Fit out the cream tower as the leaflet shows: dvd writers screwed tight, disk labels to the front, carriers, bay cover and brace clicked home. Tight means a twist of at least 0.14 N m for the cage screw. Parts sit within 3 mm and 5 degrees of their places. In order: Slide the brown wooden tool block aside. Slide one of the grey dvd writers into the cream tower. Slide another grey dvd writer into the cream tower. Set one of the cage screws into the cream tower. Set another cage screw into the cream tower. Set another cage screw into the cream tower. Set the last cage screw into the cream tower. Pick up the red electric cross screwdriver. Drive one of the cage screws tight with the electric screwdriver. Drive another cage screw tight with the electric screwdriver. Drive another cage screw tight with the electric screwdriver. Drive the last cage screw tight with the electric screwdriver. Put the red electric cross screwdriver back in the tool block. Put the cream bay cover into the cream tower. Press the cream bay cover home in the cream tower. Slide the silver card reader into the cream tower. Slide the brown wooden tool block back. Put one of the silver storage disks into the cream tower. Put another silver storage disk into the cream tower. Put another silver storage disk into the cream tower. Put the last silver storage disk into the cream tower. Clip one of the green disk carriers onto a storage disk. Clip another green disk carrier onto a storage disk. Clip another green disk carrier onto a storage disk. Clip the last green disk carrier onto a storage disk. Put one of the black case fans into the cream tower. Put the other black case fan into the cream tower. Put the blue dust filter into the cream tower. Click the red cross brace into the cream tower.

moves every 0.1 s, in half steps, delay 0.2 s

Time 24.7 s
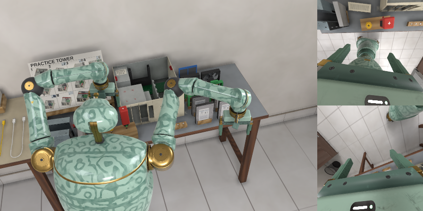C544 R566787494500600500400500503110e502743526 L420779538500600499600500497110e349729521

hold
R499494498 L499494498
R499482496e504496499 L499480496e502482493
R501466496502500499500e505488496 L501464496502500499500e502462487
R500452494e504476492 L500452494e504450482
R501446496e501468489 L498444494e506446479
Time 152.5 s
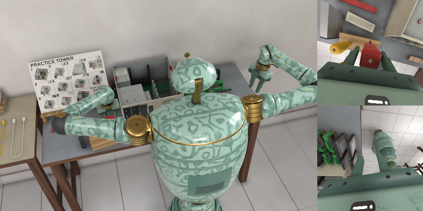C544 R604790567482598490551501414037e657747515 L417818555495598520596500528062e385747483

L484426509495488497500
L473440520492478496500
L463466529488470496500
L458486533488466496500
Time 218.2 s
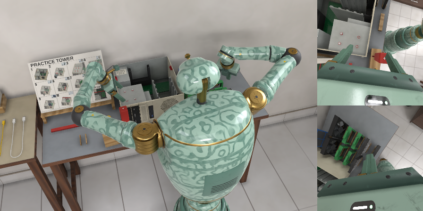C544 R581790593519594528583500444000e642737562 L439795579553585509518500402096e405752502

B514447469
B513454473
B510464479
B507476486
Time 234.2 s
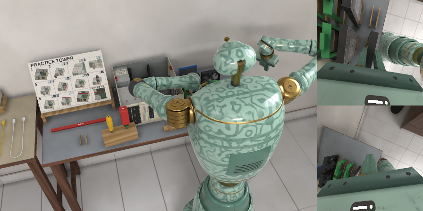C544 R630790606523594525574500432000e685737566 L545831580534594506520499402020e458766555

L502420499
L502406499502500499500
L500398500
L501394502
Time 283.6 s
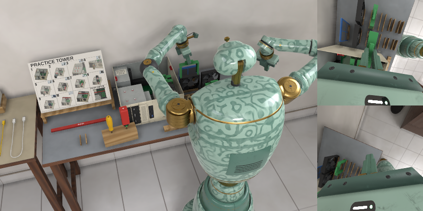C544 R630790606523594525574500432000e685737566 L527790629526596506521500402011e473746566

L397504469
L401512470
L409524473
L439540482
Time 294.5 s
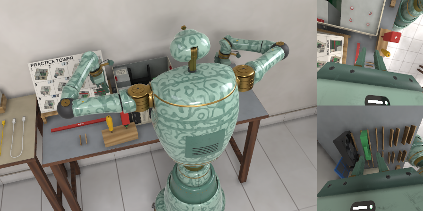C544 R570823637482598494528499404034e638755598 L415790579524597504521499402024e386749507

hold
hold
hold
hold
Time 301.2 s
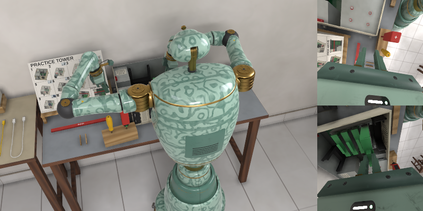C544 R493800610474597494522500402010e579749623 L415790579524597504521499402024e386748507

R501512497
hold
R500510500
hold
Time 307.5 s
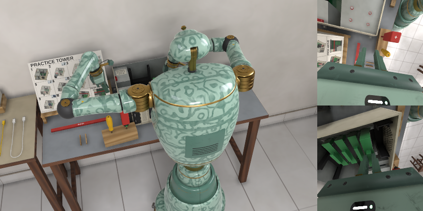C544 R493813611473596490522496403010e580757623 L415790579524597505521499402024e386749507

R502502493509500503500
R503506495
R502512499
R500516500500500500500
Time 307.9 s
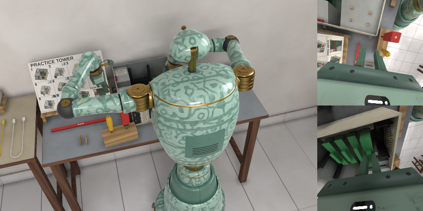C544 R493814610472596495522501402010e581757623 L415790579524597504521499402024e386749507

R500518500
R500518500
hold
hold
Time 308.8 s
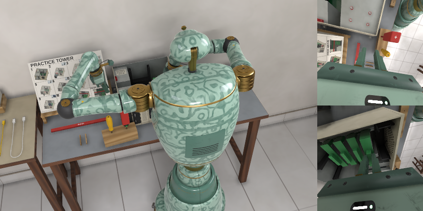C544 R493816610472596495522501402010e581759623 L415790579524597505521499402024e386749507

hold
hold
hold
R502510499
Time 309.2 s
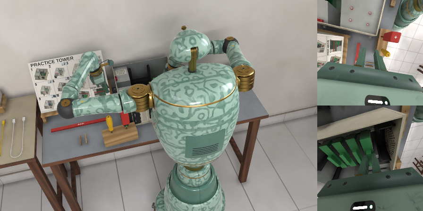C544 R493818610473596495522501402010e580759623 L415790579524597505521499402024e386749507

hold
R502516499
R500520500
R500524500
R500524500
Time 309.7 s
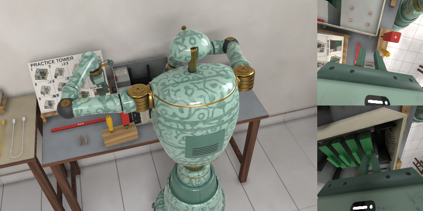C544 R493818610472596495522502402010e580760623 L415790579524597505521499402024e386749507

R502526499500500500500
R502526499
R500526500
R500526500
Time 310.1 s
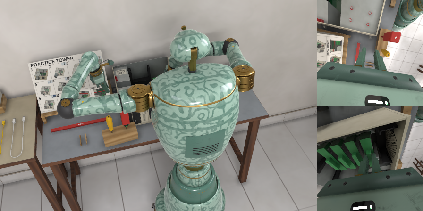C544 R493821610472596495522501402010e580761622 L415790579524597505521499402024e386749507

hold
hold
R499500503
hold
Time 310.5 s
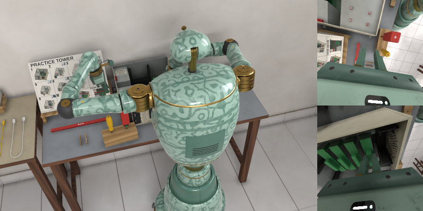C544 R493822610472596495522501402010e580762622 L415790579524597505521499402024e386749507

hold
hold
hold
R501494502
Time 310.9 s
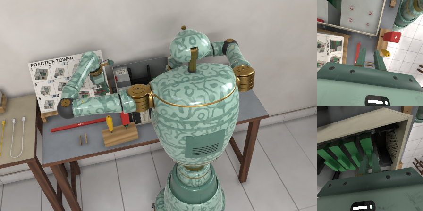C544 R493822610473596494522501402010e580762622 L415790579524597505521499402024e386749507

R500490500
hold
R500492500
hold
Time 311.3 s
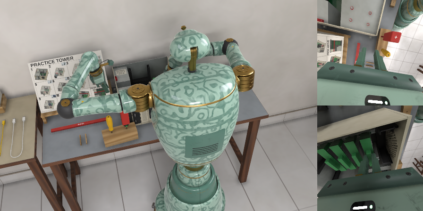C544 R493821610473596494522501402010e580762622 L415790579524597504521499402024e386749507

R501496502
R501498502
R501504502
R501508502501500502513
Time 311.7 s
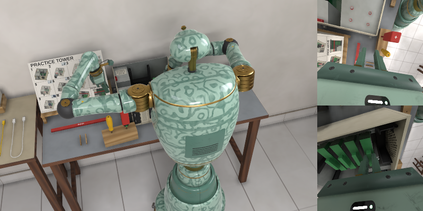C544 R493820610473596494522501402010e580761622 L415790579524597504521499402024e386749507

R501506502
hold
hold
R501496497
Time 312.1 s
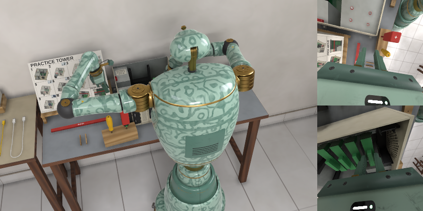C544 R493822611472596494522501402023e580762622 L415790579524597504521499402024e386749507

R502470499
R508444504500500500521
R535448522
R564470542502500499500
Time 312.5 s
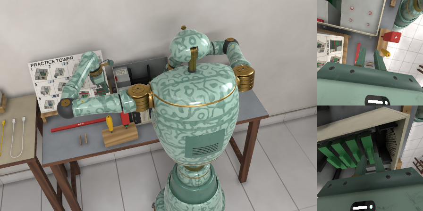C544 R493817611472596495522501402029e581761622 L415790579524597504521499402024e386749507

R582492555
R587504560
R589508559499500498500
R589510559
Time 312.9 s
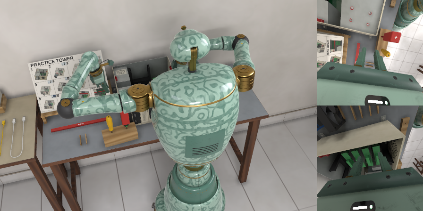C544 R508812620472596495522502402044e593756622 L415790579524597504521499402024e386749507

R587510560
R587510560e561492475
R589512559501500497500e557488475
R589512559
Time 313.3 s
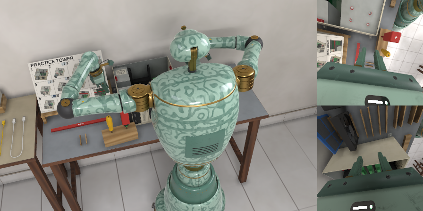C544 R527814633472596495522501403044e610756617 L415790579524597505521499402024e386749507

R587514560
R587516560
R587518560
R584518556501500497500
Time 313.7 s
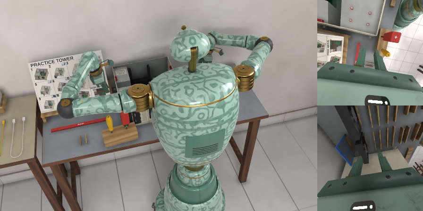C544 R546817646473596495522501403044e622755612 L415790579524597504521499402024e386748507

R568516547
R549512534
R527506516
R510500505
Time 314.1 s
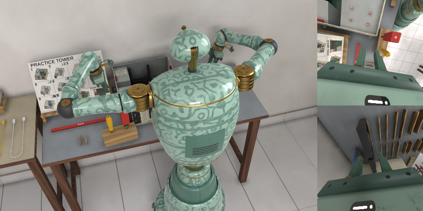C544 R563821657474596495523501403044e627756608 L415790579524597504521499402024e386748507

hold
hold
hold
hold
hold
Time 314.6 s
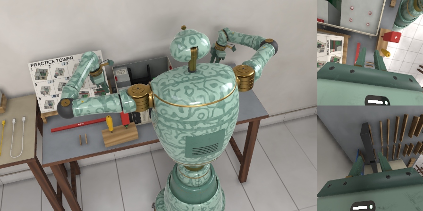C544 R565821659474596495523501403044e627756608 L415790579524597504521499402024e386748507

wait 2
R496518499
R494538500
R494546500
R494542500
R496538499
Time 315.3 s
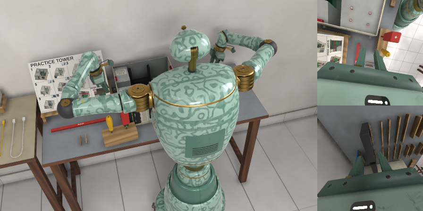C544 R565824659474596495523501403044e626758608 L415790579524597504521499402024e386748507

R497532499
R497518499
hold
hold
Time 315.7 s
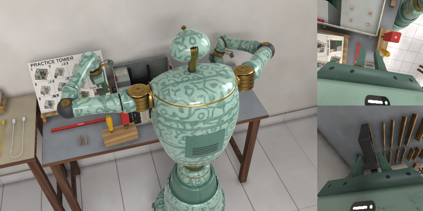C544 R563834659474596495523501403044e624762609 L415790579524597504521499402024e386748507

R502500499500498500460
R502500499500500500460
R499500498500500500467
hold
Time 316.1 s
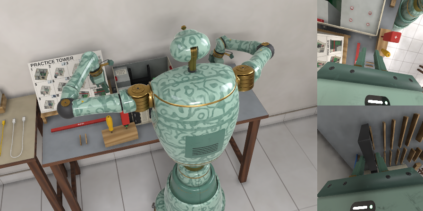C544 R563835659474596495523501403024e624762609 L415790579524597504521499402024e386748507

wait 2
R500470500
R500436500
R501412497
R501402497
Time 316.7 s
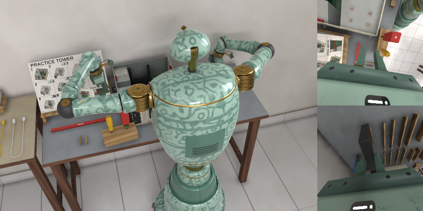C544 R563833659474596495523501403024e625761609 L415790579524597504521499402024e386749507

R500394500e508446497
R499390498
R496388495
R491388491
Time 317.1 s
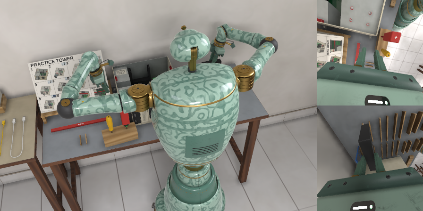C544 R563812659474597495523501403024e627751608 L415790579524597504521499402024e386749507

R475396477
R460406463
R442432446
R427458434
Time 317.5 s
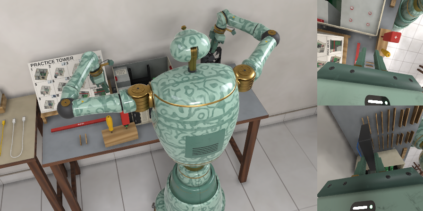C544 R561789656474597495523501403024e627741608 L415790579524597504521499402024e386749507

R421480427
R418494426
R418502426
R418506424498500501500
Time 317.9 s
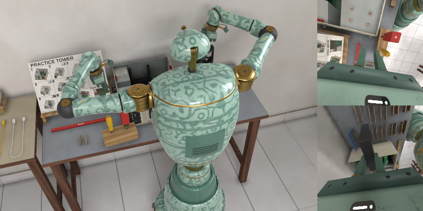C544 R546779643475597496523502403024e622737610 L415790579524597504521499402024e386749507

R418508424e443494525
R418510424
R418510424
R418512426
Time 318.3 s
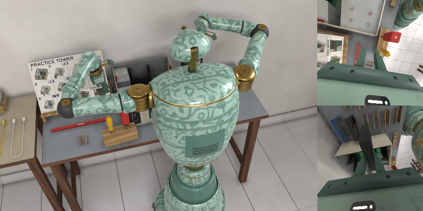C544 R528780627475597496522501403024e612736615 L415790579524597504521499402024e386748507

R417512427
R417514427
R419520428
R427528434
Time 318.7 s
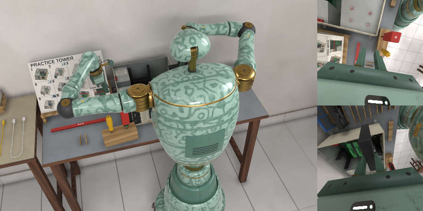C544 R510783611475597496522502403024e596737621 L415790579524597504521499402024e386748507

R452542457
R479550480
R494534494498500501500
hold
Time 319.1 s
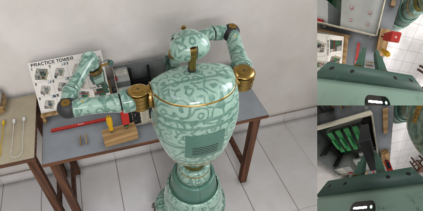C544 R495789598475597496523502403024e578740622 L415790579524597504521499402024e386748507

hold
hold
hold
hold
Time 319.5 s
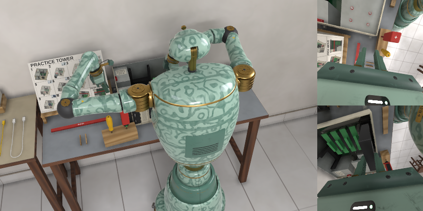C544 R494794598475597495523501403024e577743623 L415790579524597504521499402024e386748507

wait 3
R504510499
R506520500
R504524501
R502526499
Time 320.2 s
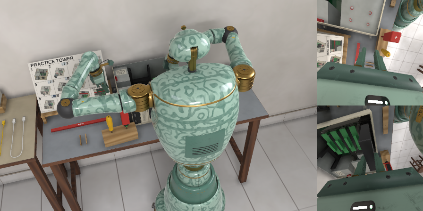C544 R494795598475597495523501403024e577743623 L415790579524597504521499402024e386748507

R500540500
R500554500
R500562500501500502500
R500562500
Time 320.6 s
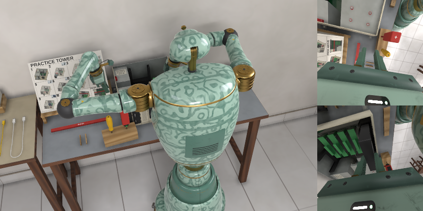C544 R495800598475597495523501403024e578747623 L415790579524597504521499402024e386748507

R500560500
R500556500
R500544500
R500530500e497514499
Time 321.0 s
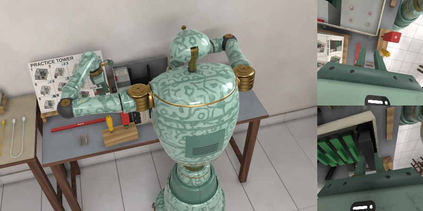C544 R495815598474596495523501403024e578756623 L415790579524597504521499402024e386748507

R500514500e498502501
hold
hold
R500502500500500500510 L525500517500500500521
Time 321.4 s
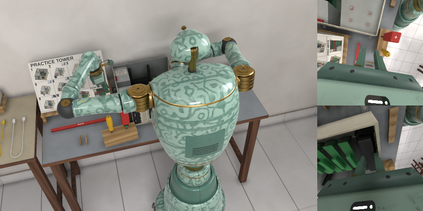C544 R495822598474596495523501403024e578760623 L415790579524597504521499402024e386749507

R499502503500500500504 L551502534
L573504548
L583506553
L586512556
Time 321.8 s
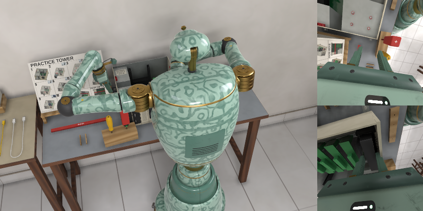C544 R495822599474596495522501403032e578760623 L419790581524597504521499402044e385749512

R502496499 L588514555
R502478499 L588516555
R502458499 L588518555e524504597
R502442499 L586518556
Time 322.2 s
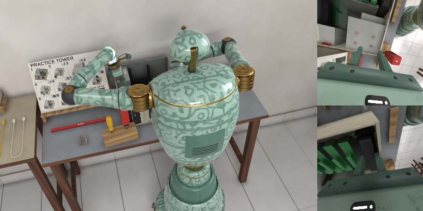C544 R495823598474596495523501403028e578760623 L439792594524597504521499402045e386751533

R510436499 L586518556
R542446511 L586520556501498497500
R575460523 L586520556
R594472528 L588520557
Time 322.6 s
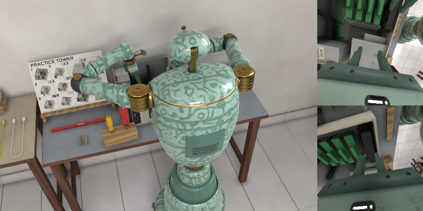C544 R496811598474596495523501403028e579753623 L458797606524597504521499402045e393752555

R599478530 L588518555
R599480530 L586518556
R599480530e610480463 L584520556
R599480530 L586520556504500499500
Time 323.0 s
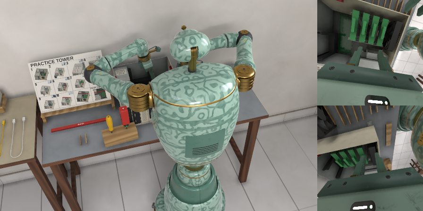C544 R511805603474596495523501403028e600749621 L475800617525597504521498402045e405755573

R599480530 L586520556
R599482530 L586522556
R599482530 L583526554
R599480532 L582530555
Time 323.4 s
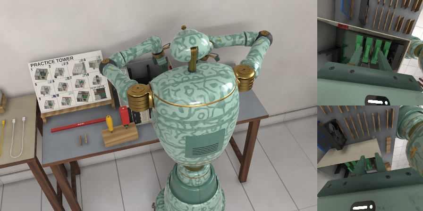C544 R535800611474596495523501403028e622746611 L496805630525597504521499402045e423758587

R599480532 L581534553
R599480530 L578540552
R599480530 L573542549
R597482531 L560540541
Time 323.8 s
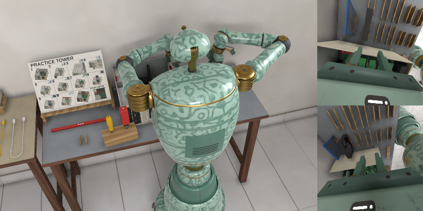C544 R557795617474596494523501403028e640745596 L514812642525597504521499402045e443761595

R595482532 L544532530
R578484525 L522518516
R556488517
R530494509
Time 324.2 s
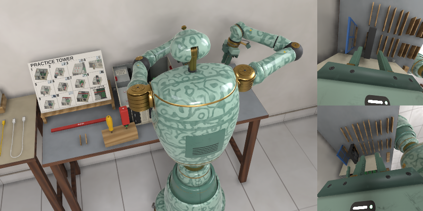C544 R578791624473596494523500403028e649746583 L528820650525597504521499402045e463765597

hold
R503500501
hold
hold
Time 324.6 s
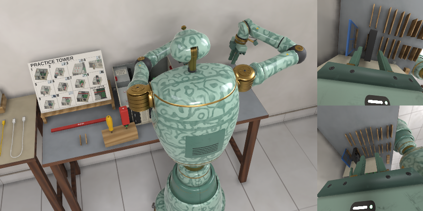C544 R585790626474596494523500403028e651746579 L529821651525597505521500402045e464766597

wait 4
L498498501
hold
hold
L499500498
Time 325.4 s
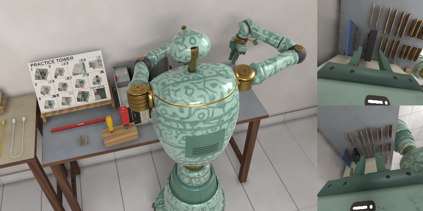C544 R586790626474596494523500403028e651746579 L529821651525597505521500402045e464766597

hold
L499502498
L503518497498500501500
L506536494
L506544494
L505542496
